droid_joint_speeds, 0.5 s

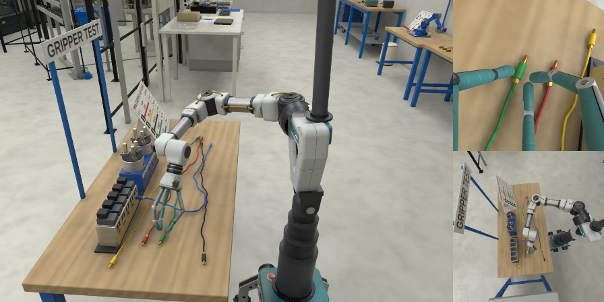R joints 86 37 -95 100 -98 45 -98, 559 80 43, 24 54 -81, 94 -32 6, 18, tips 0 -29 199, 7 4 199, -8 4 199. Torso joints 300. Base. Camera 386 1064 917, -6 -87 -49, -100 6 1

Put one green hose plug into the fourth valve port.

[-0.04, -0.06, -0.07, -0.07, -0.05, -0.09, 0.01, 0.90, 0.000, 0.000, 0.000, 0.000, 0.000, 0.000, 0.000, 0.000, 0.000, -0.001, 0.000, 0.000, 0.000]
